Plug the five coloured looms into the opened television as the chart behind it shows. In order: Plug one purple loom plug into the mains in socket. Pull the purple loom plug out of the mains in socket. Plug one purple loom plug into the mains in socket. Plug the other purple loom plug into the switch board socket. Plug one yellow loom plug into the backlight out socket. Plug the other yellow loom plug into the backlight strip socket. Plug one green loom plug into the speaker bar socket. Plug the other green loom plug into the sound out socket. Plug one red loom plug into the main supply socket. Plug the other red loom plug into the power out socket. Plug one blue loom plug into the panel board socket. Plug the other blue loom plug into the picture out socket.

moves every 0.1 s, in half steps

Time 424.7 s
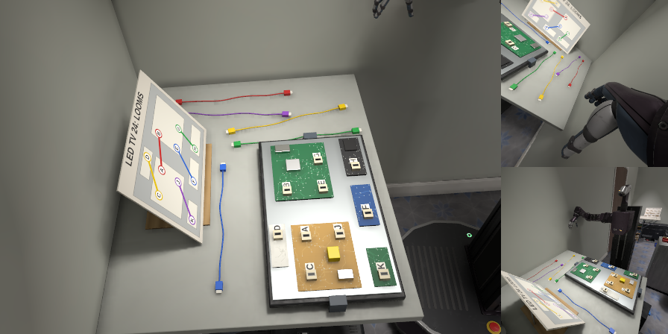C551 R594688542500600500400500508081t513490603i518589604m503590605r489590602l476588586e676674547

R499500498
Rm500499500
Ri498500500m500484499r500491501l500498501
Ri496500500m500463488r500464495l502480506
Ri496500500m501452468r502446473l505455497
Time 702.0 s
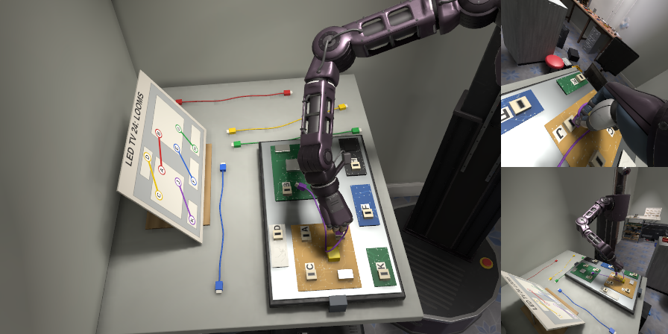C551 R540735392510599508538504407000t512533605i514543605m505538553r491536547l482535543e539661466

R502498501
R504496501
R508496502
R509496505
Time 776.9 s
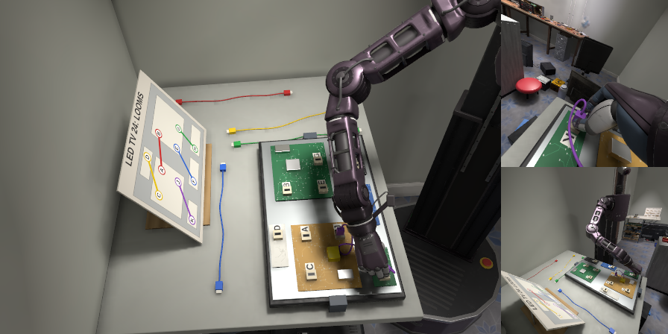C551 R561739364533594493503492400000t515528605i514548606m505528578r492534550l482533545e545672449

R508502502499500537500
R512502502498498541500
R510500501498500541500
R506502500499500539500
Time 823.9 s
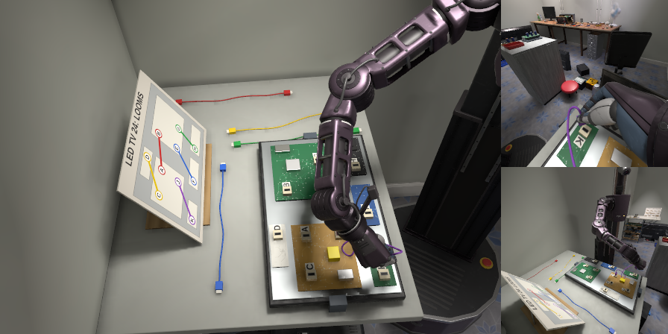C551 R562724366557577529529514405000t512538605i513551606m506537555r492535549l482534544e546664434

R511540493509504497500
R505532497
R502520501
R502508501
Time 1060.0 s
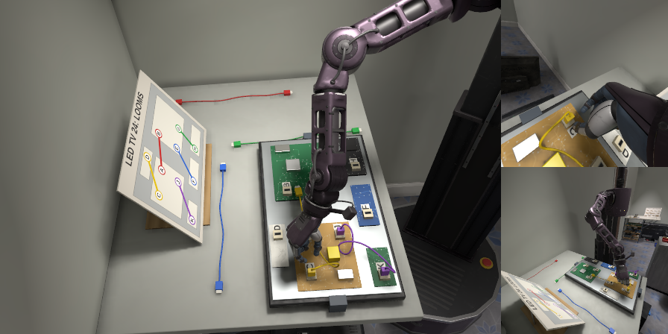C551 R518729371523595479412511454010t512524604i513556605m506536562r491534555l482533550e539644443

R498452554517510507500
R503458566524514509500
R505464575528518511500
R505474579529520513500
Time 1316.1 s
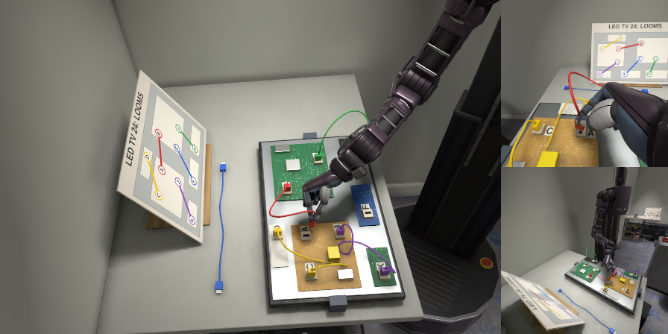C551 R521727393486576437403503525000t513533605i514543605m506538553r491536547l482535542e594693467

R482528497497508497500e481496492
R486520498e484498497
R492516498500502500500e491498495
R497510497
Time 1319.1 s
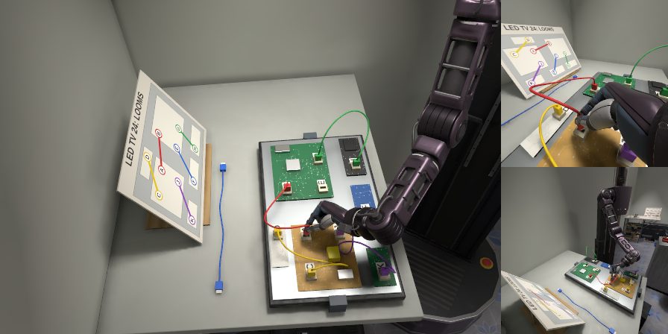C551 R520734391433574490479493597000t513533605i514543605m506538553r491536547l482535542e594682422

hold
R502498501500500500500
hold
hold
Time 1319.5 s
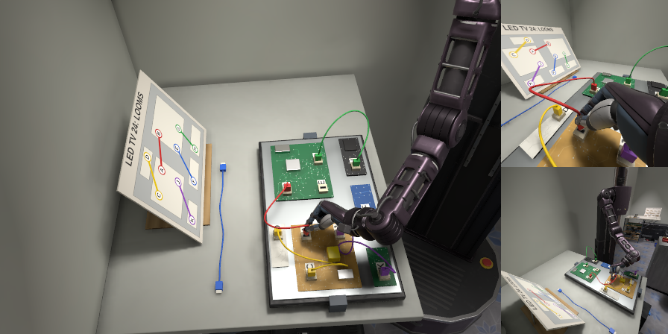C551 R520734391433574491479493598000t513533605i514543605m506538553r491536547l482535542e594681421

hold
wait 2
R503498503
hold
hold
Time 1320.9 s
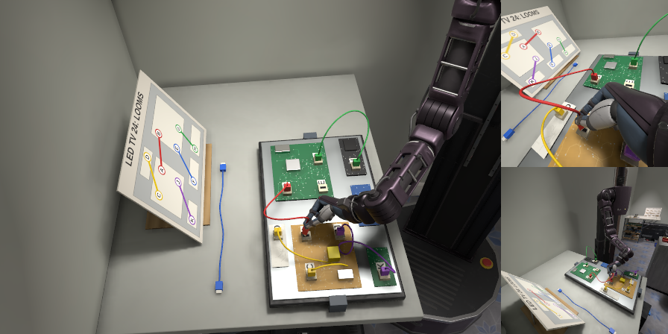C551 R520734394430563468478524595000t513533605i514543605m506538553r491536547l482535542e598689435

R503502503471500506500e499514544
R502502501482500503500
hold
hold
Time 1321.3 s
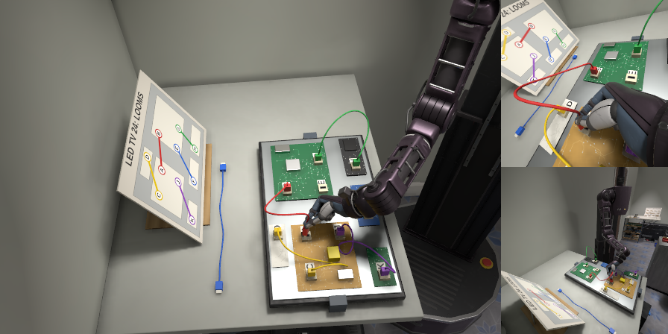C551 R520735394428557459478536590000t513533605i514543605m506538553r491536547l482535542e598691441

R502498501
hold
hold
hold
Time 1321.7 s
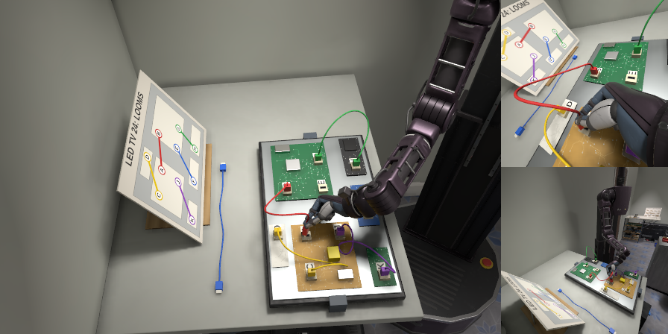C551 R520735394428557460478536590000t513533605i514543605m506538553r491536547l482535542e598691441

hold
hold
hold
hold
R501498496509496498500
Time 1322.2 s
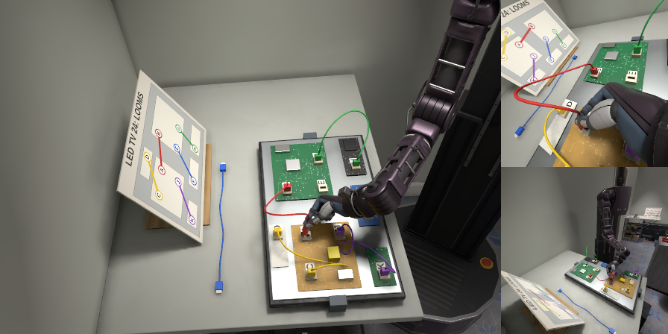C551 R520735394428557460477536591000t513533605i514543605m506538553r491536547l482535542e598691441

R500496492520492498500
R499494489528488498500
R499494489530488499500
R501496490532488497500
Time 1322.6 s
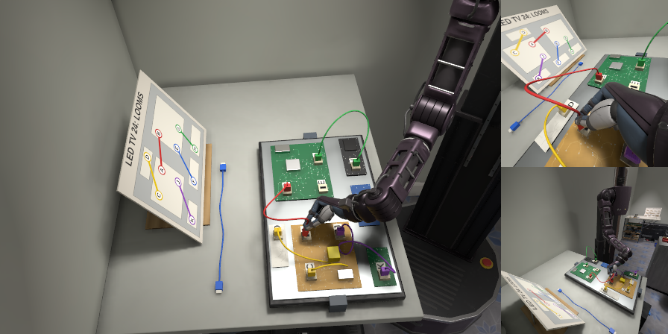C551 R519734393432565466471518594000t513533605i514543605m506538553r491536547l482535542e596690438

R501496490532486497500
R501496490534486498500
R500496487534486498500e494488471
R502498486535486496500
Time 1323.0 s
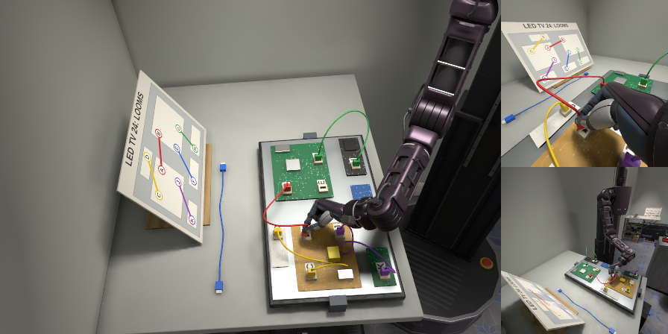C551 R519734391437574476461496592000t513533605i514543605m506538553r491536547l482535542e593687433

R504500487533486495500
R503500489532488497500
R503500490530488497500
R501500490528488498500e495486474
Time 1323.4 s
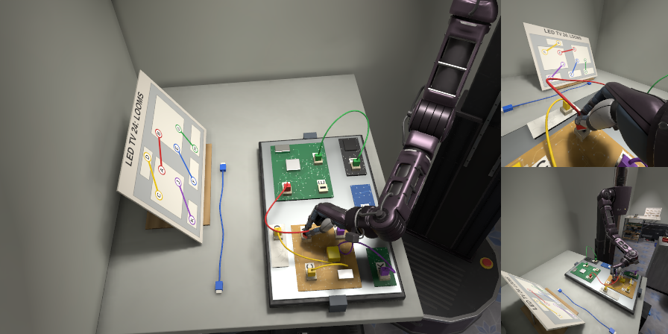C551 R519734389440579489453477585000t513533605i514543605m506538553r491536547l482535542e591685428

R503500490524490497500e499486475
R504500493515494498500e501490484
hold
hold
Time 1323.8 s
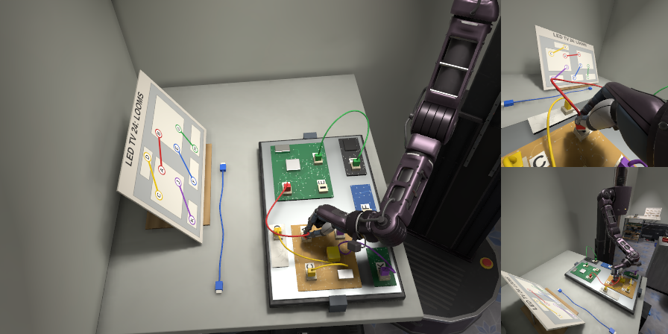C551 R519735388441581494449470581000t513534605i514543605m506538553r491536547l482535542e591683425

hold
hold
hold
hold
hold
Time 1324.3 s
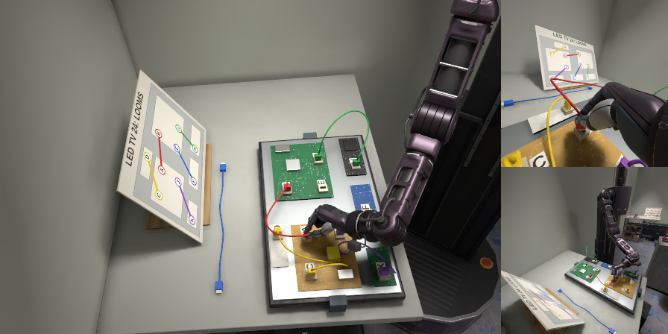C551 R520735388441581494449470581000t513533605i514543605m506538553r491536547l482535542e591683425

hold
R503500505
R502500507
R502498509
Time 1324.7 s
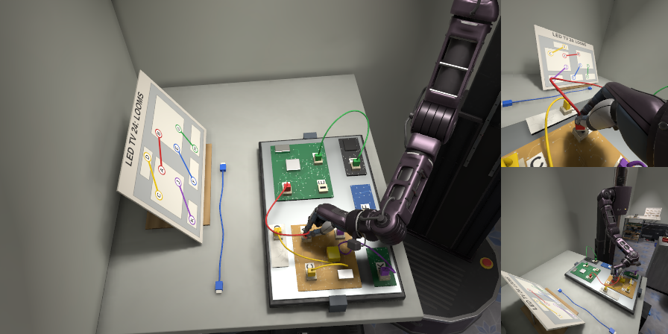C551 R520735389441581494449470581000t513534605i514543605m506538553r491536547l482535542e591683426

R502500509
R502502507
R501502502
R502502501
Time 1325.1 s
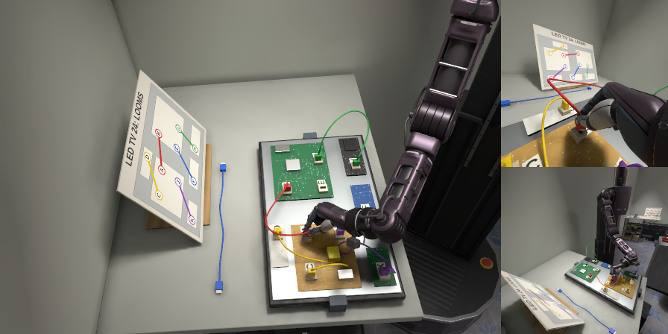C551 R519735390441581494449470581000t513534605i514543605m506538553r491536547l482535542e592684427

R502504499
R503504497
R503504497
R505504497
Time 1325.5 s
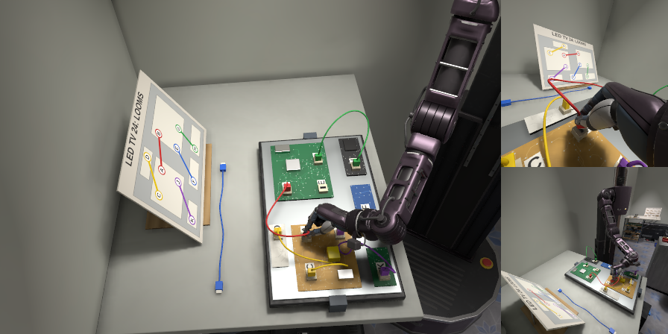C551 R520736389441581494450470581000t513533605i514543605m506538553r491536547l482535542e591683426

R506502495
R506502495
R504502495
hold
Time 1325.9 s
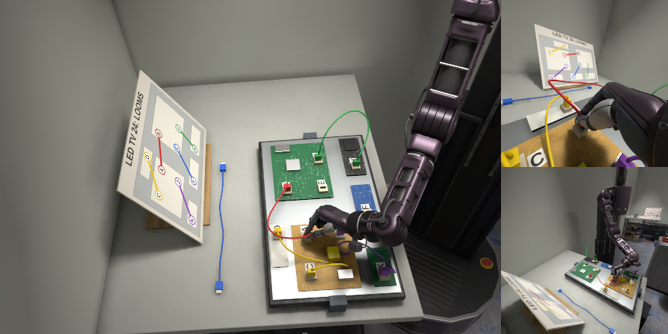C551 R520736388441581494449470581000t513533605i514543605m506538553r491536547l482535542e591683425

hold
hold
hold
hold
R502496501
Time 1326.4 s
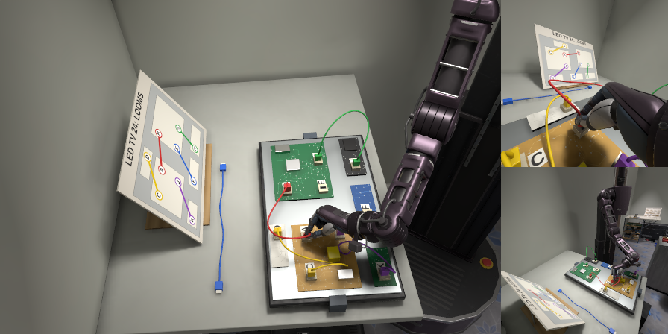C551 R520736388441581494449470581000t513533605i514543605m506538553r491536547l482535542e591683425

R503492503499500502500
R505492504497496510500
R508494502493492517500
R511498505491490522500
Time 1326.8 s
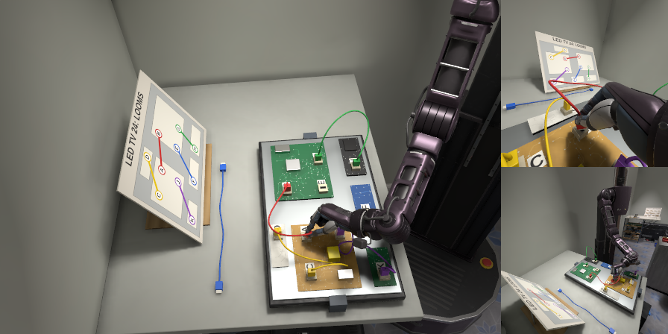C551 R521735389436576489449468580000t513533605i514543605m506538553r491536547l482535542e593685428

R512498508490490526500
R510500507489490528500
R510502507487490528500
R510504507488490526500
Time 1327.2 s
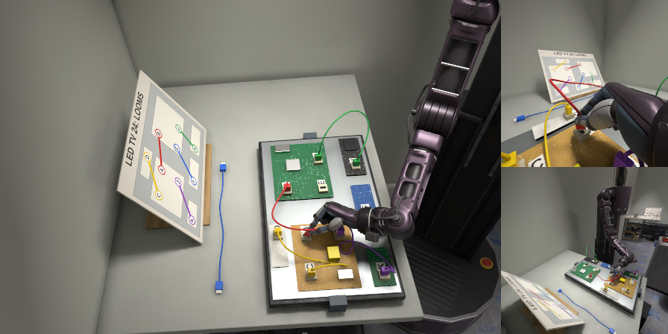C551 R522735390424561478450465579000t513533605i514543605m506538553r491536547l482535542e595688434

R510504507490490526500
R508504509491490524500
R508504507491492522500
R505502504494496513500
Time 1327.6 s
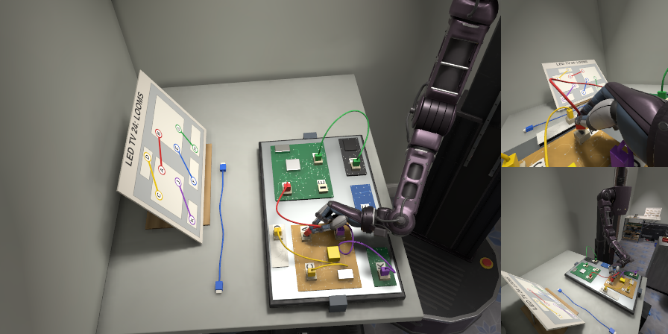C551 R524735391417546470451462578000t513533605i514543605m506538553r491536547l482535542e595689436

hold
hold
hold
hold
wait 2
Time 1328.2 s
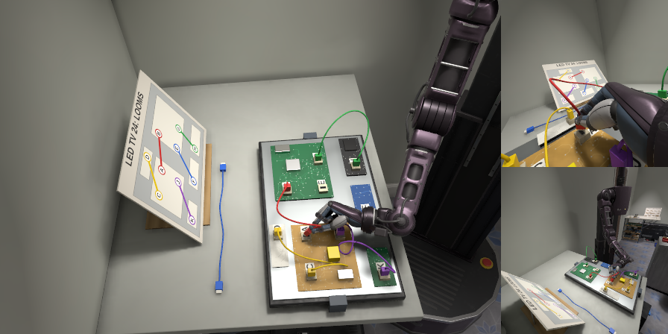C551 R523735391416546470451462579000t513533605i514543605m506538553r491536547l482535542e595689436

hold
hold
hold
R499498502502490494500
R498498506503478489500
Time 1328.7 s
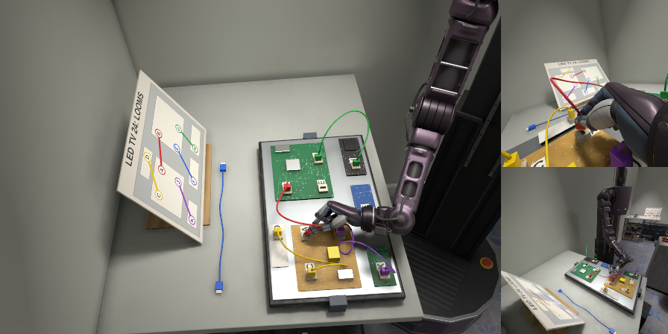C551 R523735391419549466446463576000t513533605i514543605m506538553r491536547l482535542e596690438

R497496510504472487500
R496494507504472487500e511516566
R494494505507470485500e506512562
R494494505507468485500
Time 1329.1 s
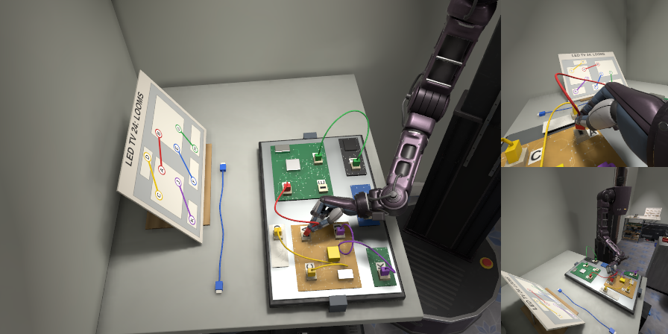C551 R522735392436559451426468559000t513533605i514543605m506538553r491536547l482535542e597693455

R493494504505466483500
R493496504505466483500e475496563
R493496504505466483500
R493496504505464483500
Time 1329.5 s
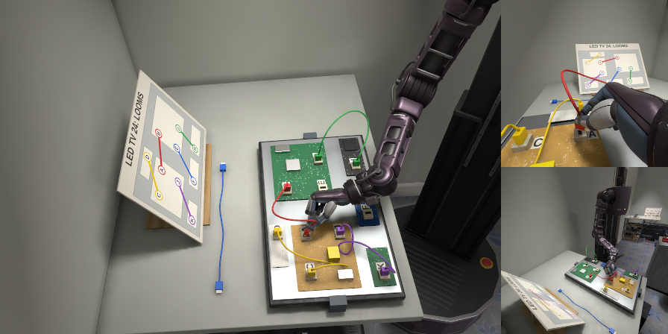C551 R521734393454567442412475541000t513533605i514543605m506538553r491536547l482535542e593693464

R491496502506464481500
R492494500506464481500
R490496499506464481500e429466549
R489498501506464481500
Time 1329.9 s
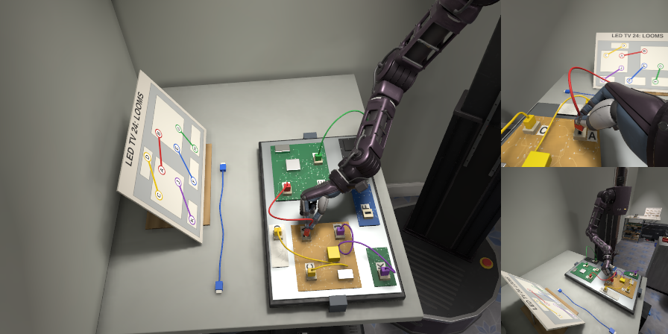C551 R520734393479574436402487516000t513533605i514543605m506538553r491536547l482535542e582688475

R490498499506464481500
R492498498506462481500
R492498498506464481500
R490498497508466481500
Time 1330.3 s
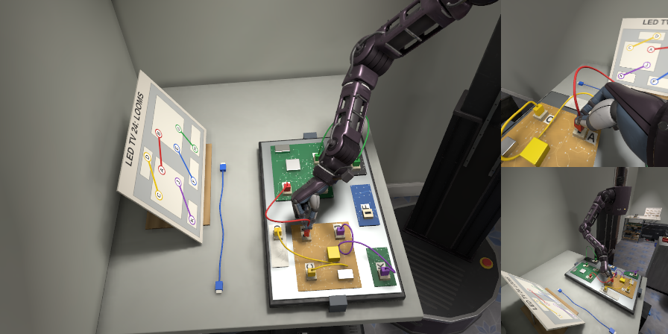C551 R519734392506578438401500490000t513533605i514543605m506538553r491536547l482535542e566678480

R490500497508466481500
R493500496506468481500
R495500496505468483500e425420473
R495498496505472483500
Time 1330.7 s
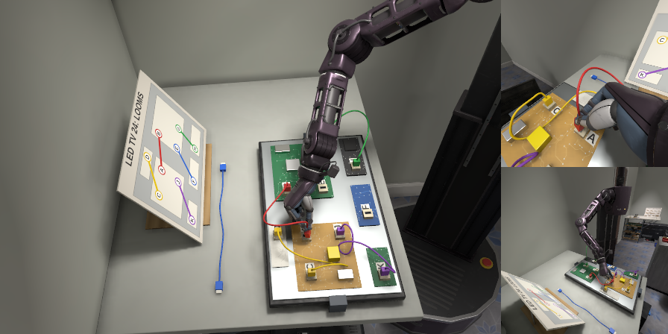C551 R518734392529578445406512467000t513533605i514543605m506538553r491536547l482535542e551664477

R496498499504478487500
R496498501503486490500
R507502496502488492500
R506502495502488492500
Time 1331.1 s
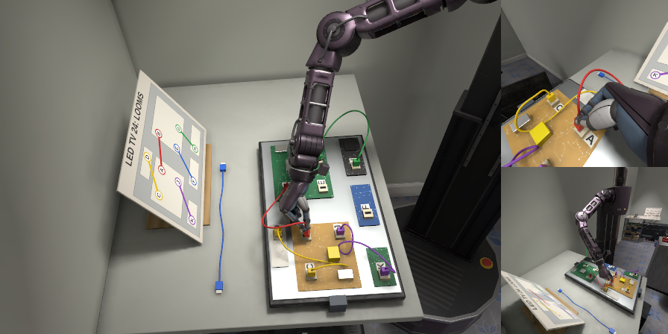C551 R518734391540576450411519458000t513533605i514543605m506538553r491536547l482535542e542652469

R498498501503492497500
hold
R503500505502498499500
hold
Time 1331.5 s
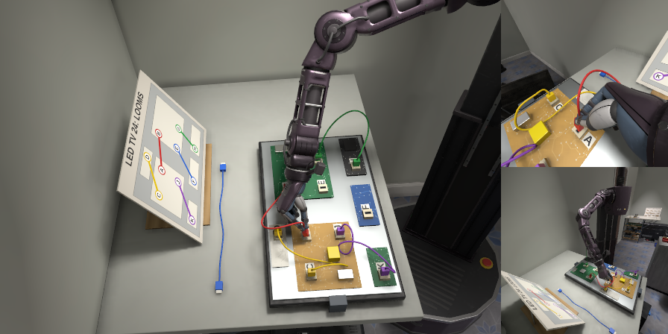C551 R516734392543577452413520455000t513533605i514543605m506538553r491536547l482535542e538646462

hold
hold
hold
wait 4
R506498502
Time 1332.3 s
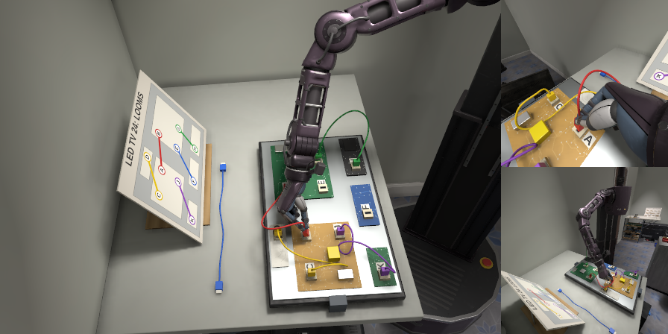C551 R516734392543577452413521455000t513533605i514543605m506538553r491536547l482535542e538646461

hold
hold
R502498499
hold
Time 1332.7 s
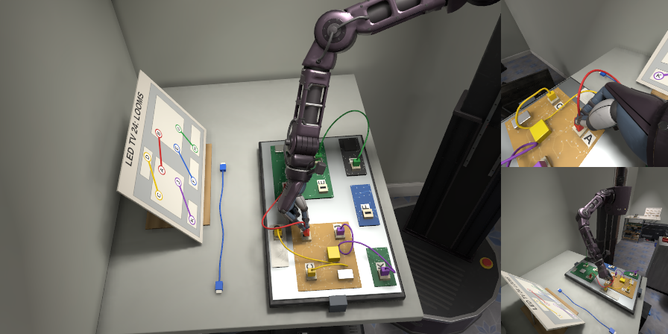C551 R517734392543577452413521455000t513533605i514543605m506538553r491536547l482535542e538646462

R506500500495500503500
R510500503487498509500
R508498507479498513500
R508498509477498514500
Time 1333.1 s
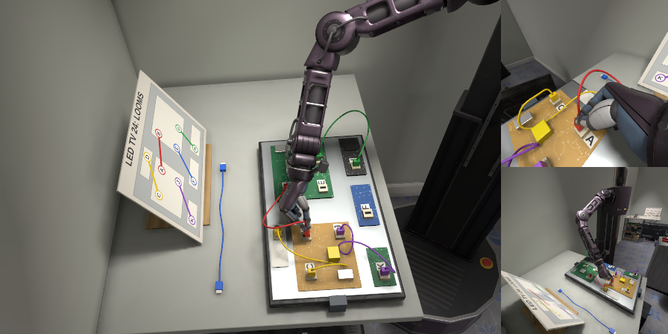C551 R517734392540575447413513453000t513533605i514543605m506538553r491536547l482535542e541651468

R508498507474498515500
R509500505472498517500
R508502507472500517500
R510502507474500515500
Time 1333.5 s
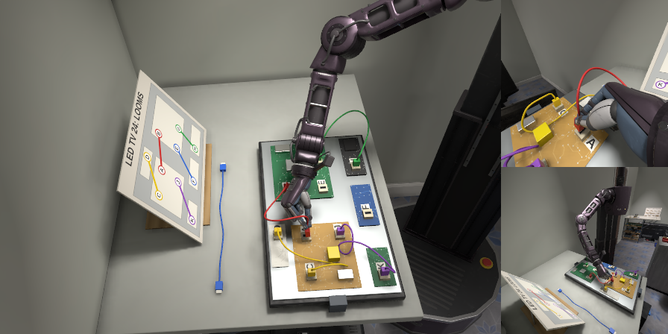C551 R518734393533567434413494451000t513533605i514543605m506538553r491536547l482535542e546658473

R510502507475498513500
R510502503477498514500
R508502502482498511500
hold
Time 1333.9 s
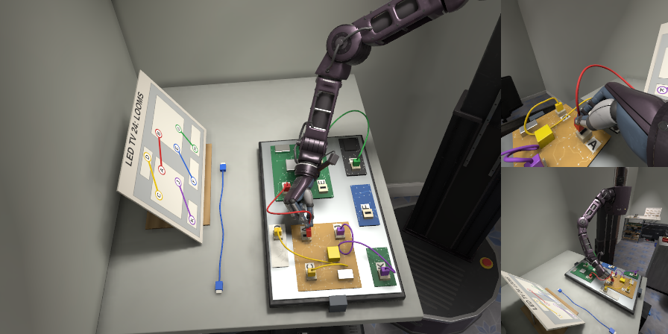C551 R519734394528559424415479452000t513533605i514543605m506538553r491536547l482535542e549663473

hold
hold
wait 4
R499498498
hold
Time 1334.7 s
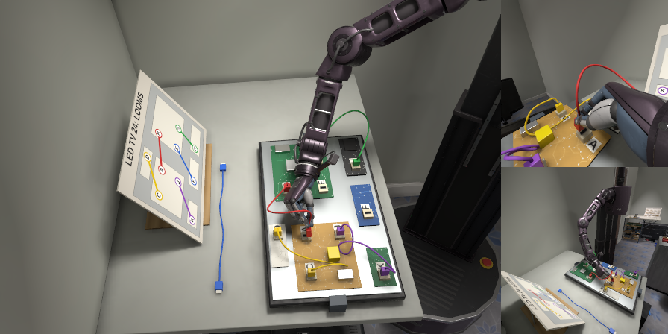C551 R519734394528558424415478452000t513533605i514543605m506538553r491536547l482535542e549664472

hold
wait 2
R504500501
R503502503
R501504502
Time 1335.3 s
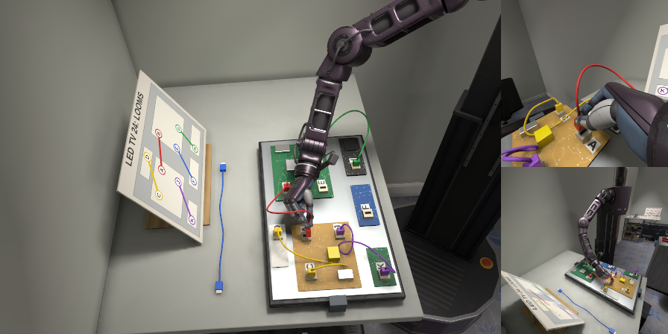C551 R519735394528558424415478452000t513533605i514543605m506538553r491536547l482535542e549664472

R502504501
R502504501
R502504501
hold
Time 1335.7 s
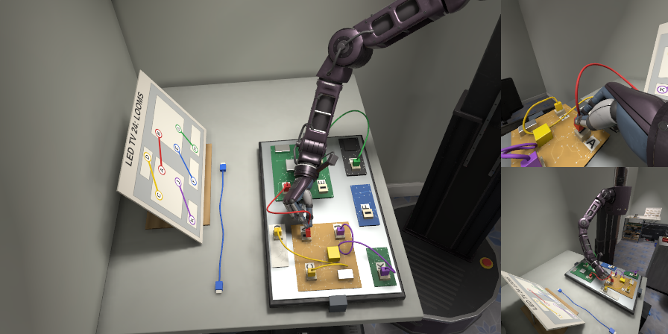C551 R519736394528558423415478453000t513533605i514543605m506538553r491536547l482535542e550665471

R502504499
hold
hold
hold
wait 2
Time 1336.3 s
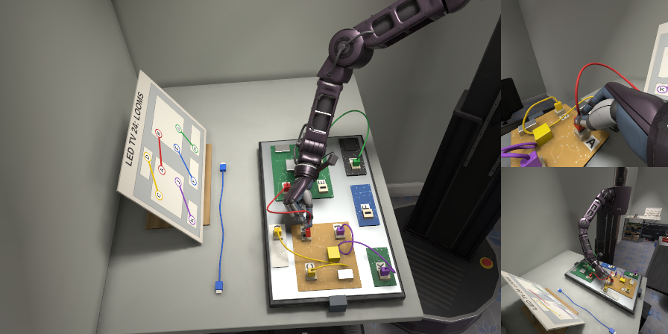C551 R519736394528558423415478453000t513533605i514543605m506538553r491536547l482535542e550665471

R505504497500510500500
R507504498500522500500
R509504498502528501500
R509504498502530501500e522520523
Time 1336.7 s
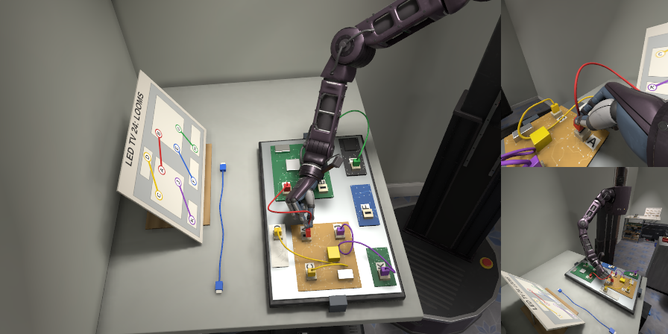C551 R519736394518558420410477463000t513533605i514543605m506538553r491536547l482535542e552667475

R509504497500532500500e526522518
R509504497500534500500e529526515
R509504497502536501500e531528509
R509504497502536499500e527526502
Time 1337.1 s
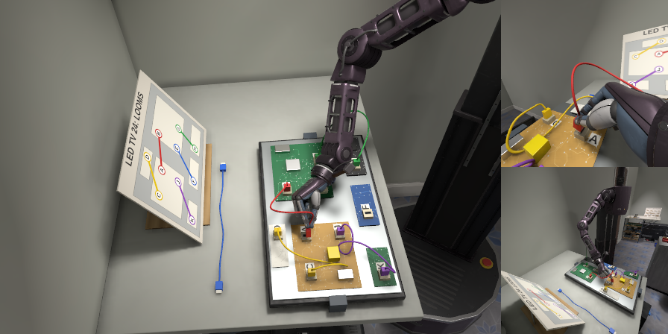C551 R520736394499558418404477485000t513533605i514543605m506538553r491536547l482535542e558671479

R510504495501536498500e525524495
R509506497500536500500
R507506496502534501500
R507506496502532501500
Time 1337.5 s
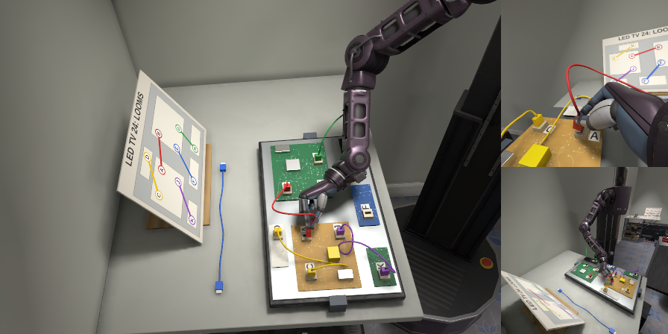C551 R521736394479558421403478509000t513533605i514543605m506538553r491536547l482535542e562676477

R508506494502530499500
R507506496501528498500
hold
R501506496500506500500
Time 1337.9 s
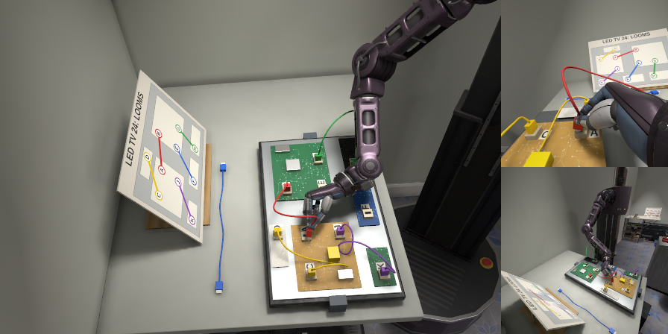C551 R522736394466558426406478526000t513533605i514543605m506538553r491536547l482535542e566679474

R499506496502502501500
hold
hold
R501500496
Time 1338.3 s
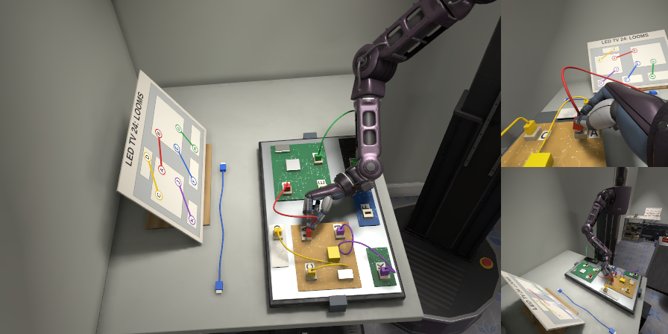C551 R521736394465558426406478527000t513533605i514543605m506538553r491536547l482535542e566680474

R499494496502500499500
R495490494512500493500
R494486492524502489500
R497486491531500486500t501515494i503485494
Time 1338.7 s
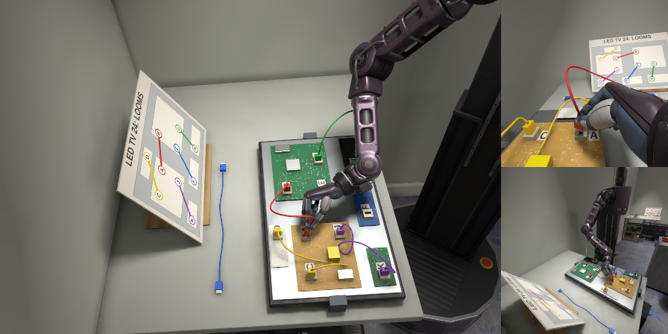C551 R520734393467566432405479525000t513533605i514543605m506538553r491536547l482535542e564678474

R499490489534500485500t500511496i502490496
R495494488534500485500
R496494486531500486500i502490496
R496494484531500486500i501489496r500500501l500499501e525524478
